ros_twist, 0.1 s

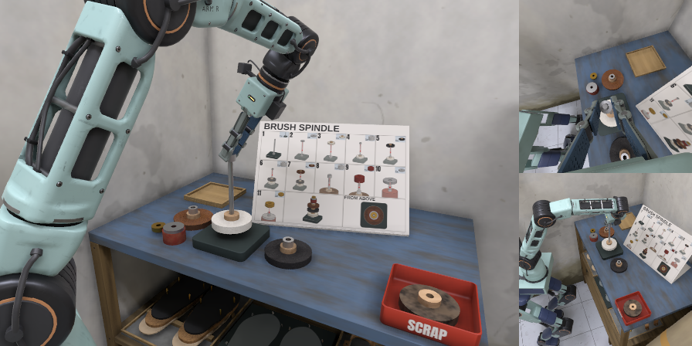R 477 214 240, -19 51 -84, 94 35 0, 25. Base. Camera 22 -424 443, 61 72 -31, 76 -65 0

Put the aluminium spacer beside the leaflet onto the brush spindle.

twist: {linear: {x: 0.000, y: 0.000, z: -0.033}, angular: {x: 0.00, y: 0.00, z: 0.00}}
gripper: {position: 0.021}
cmd_vel: {linear: {x: 0.000, y: 0.000}, angular: {z: 0.00}}
